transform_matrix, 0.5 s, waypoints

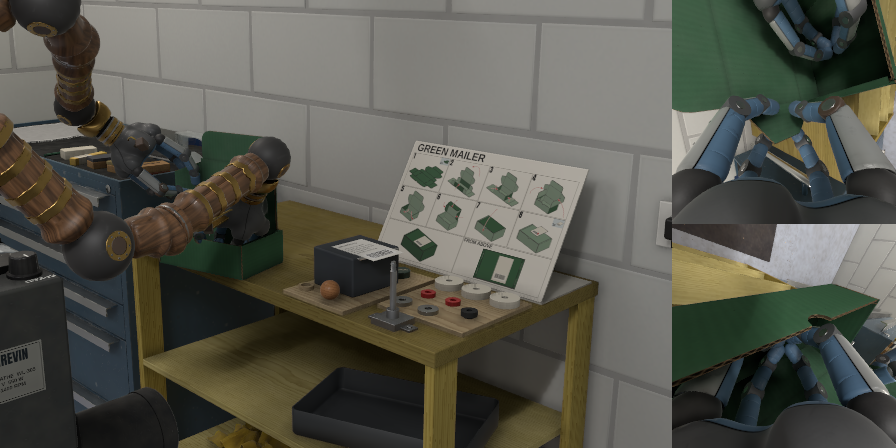R 756 -5 20, -2 61 -79, 45 72 53, 6, tips 0 -11 173, 16 0 176, 0 15 176, -14 2 175. L 764 119 141, 69 -35 -64, -67 -63 -39, 26, tips 0 23 179, 24 2 179, 0 -23 179, -24 -3 179. Base. Camera -244 -1490 573, 64 72 -27, 74 -67 0
right matrix: -0.893 0.448 -0.024 0.756 0.343 0.716 0.608 -0.005 0.290 0.534 -0.794 0.020; gripper: 0.006; thumb: 0.000 -0.011 0.173; index: 0.016 0.000 0.176; middle: 0.000 0.015 0.176; ring: -0.014 0.002 0.175
left matrix: 0.264 -0.675 0.689 0.764 -0.696 -0.628 -0.348 0.119 0.667 -0.388 -0.636 0.141; gripper: 0.026; thumb: 0.000 0.023 0.179; index: 0.024 0.002 0.179; middle: 0.000 -0.023 0.179; ring: -0.024 -0.003 0.179
base: 0.000 0.000 0.000

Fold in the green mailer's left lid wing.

right matrix: -0.892 0.451 -0.025 0.755 0.344 0.715 0.608 -0.003 0.293 0.534 -0.793 0.011; gripper: 0.001; thumb: 0.000 -0.012 0.174; index: 0.009 0.000 0.172; middle: 0.000 0.007 0.172; ring: -0.007 0.000 0.172
left matrix: 0.510 -0.304 0.805 0.752 -0.486 -0.874 -0.022 0.087 0.710 -0.380 -0.593 0.140; gripper: 0.027; index: 0.023 -0.002 0.179; ring: -0.023 0.003 0.179
